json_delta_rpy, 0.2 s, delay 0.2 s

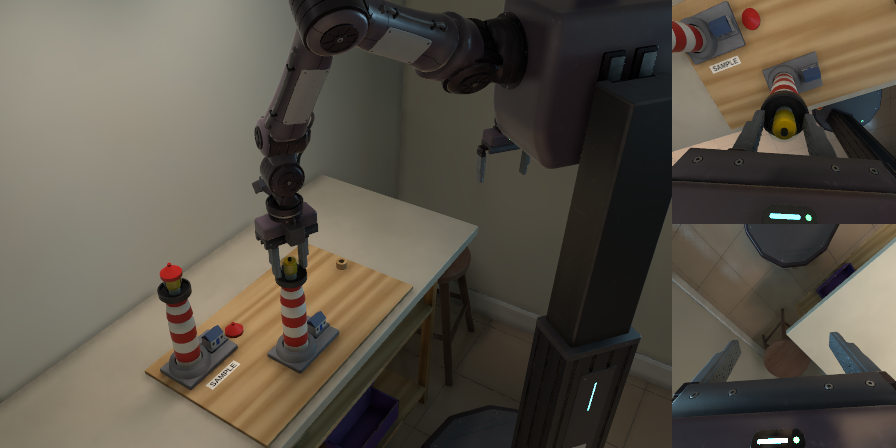R 369 -69 214, 0 0 -100, 0 100 0, 110. L 125 538 249, 0 0 -100, 25 -97 0, 48. Base. Camera -857 731 1021, 79 -23 -56, -30 -95 -2

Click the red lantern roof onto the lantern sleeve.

{"left": {"position": {"x": 0.0, "y": 0.1, "z": 4.7}}}
